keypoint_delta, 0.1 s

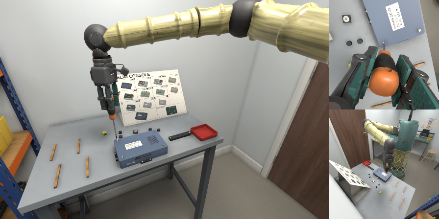R -212 244 544, 1 100 1, -18 1 -98, 31. Base. Camera 472, 0 44 90, 100 -1 0

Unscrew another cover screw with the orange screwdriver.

R503497502512501485487501514 B500500500
